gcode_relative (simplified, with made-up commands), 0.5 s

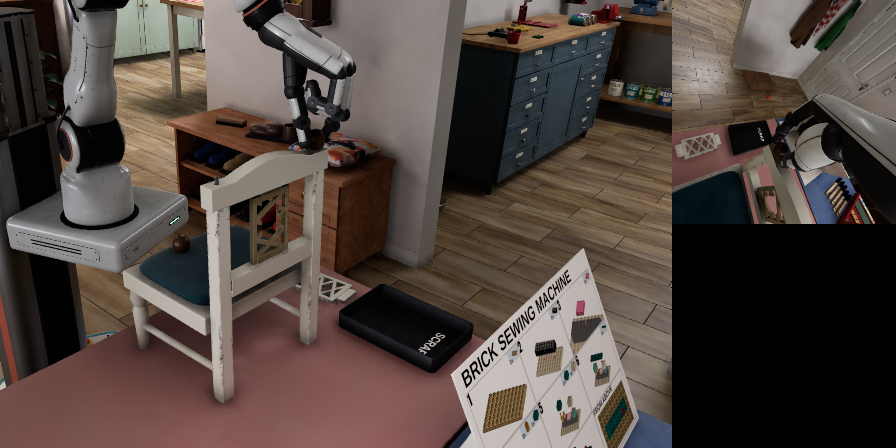R 635 -174 1146, 0 -1 -100, 92 39 0, 0, tips 3 52 177, 38 84 178, 10 63 98, -14 58 88, -31 58 79. Base. Camera 955 -1099 1460, -26 86 -44, 95 31 5

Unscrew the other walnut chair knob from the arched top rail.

G91 G1 X0.4 Y-0.2 Z-0.2 A0.0 B0.0 C0.0 S16.3
M100 (thumb) 16.3 -12.5 0.3
M100 (index) -15.4 11.5 0.2
